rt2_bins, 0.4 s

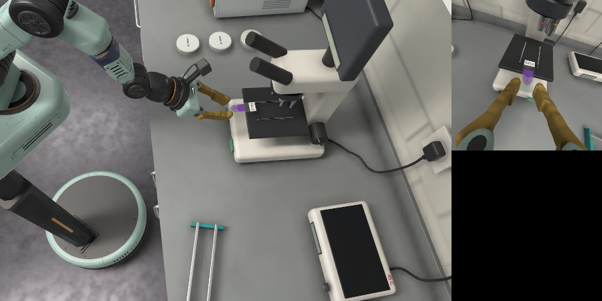R 328 -369 157, 56 -60 -57, -73 -69 0, 25. Camera -58 -567 865, 38 17 -91, 57 -82 9

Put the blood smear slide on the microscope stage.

0 146 110 118 128 128 128 199
